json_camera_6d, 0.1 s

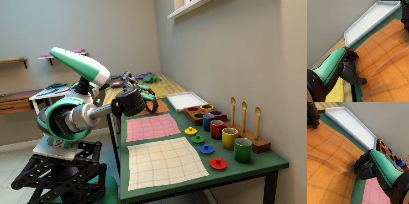R -14 52 1105, 17 93 32, 97 -21 10, 3, tips 15 40 123, 21 58 125, 4 59 125, -12 54 122, -28 56 109. L -44 -10 1290, 19 92 33, -97 23 -8, 77, tips 15 2 124, 21 -91 126, 4 -91 126, -12 -91 122, -27 -92 108. Base. Camera 1189, -11 -94 -31
{"right": {"position": [-0.014, 0.052, 1.105], "rotation": [-0.165, -0.298, 0.940, 0.972, -0.209, 0.104], "gripper": 0.003, "thumb": [0.015, 0.040, 0.123], "index": [0.021, 0.058, 0.125], "middle": [0.004, 0.059, 0.125], "ring": [-0.012, 0.054, 0.122], "little": [-0.028, 0.056, 0.109]}, "left": {"position": [-0.044, -0.010, 1.290], "rotation": [0.154, 0.300, -0.941, -0.969, 0.234, -0.084], "gripper": 0.077, "thumb": [0.015, 0.002, 0.124], "index": [0.021, -0.091, 0.126], "middle": [0.004, -0.091, 0.126], "ring": [-0.012, -0.091, 0.122], "little": [-0.027, -0.092, 0.108]}, "base": [0.000, 0.000, 0.000]}

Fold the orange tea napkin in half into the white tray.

{"right": {"position": [-0.014, 0.054, 1.106], "rotation": [-0.165, -0.297, 0.940, 0.973, -0.206, 0.106], "gripper": 0.006, "thumb": [0.015, 0.038, 0.124], "index": [0.021, 0.057, 0.125], "middle": [0.004, 0.059, 0.125], "ring": [-0.012, 0.054, 0.122], "little": [-0.028, 0.056, 0.109]}, "left": {"position": [-0.037, -0.009, 1.292], "rotation": [0.154, 0.300, -0.941, -0.967, 0.241, -0.082], "gripper": 0.064, "thumb": [0.015, -0.004, 0.125], "index": [0.021, -0.090, 0.125], "middle": [0.004, -0.091, 0.126], "ring": [-0.012, -0.091, 0.122], "little": [-0.027, -0.093, 0.108]}, "base": [0.000, 0.000, 0.000]}
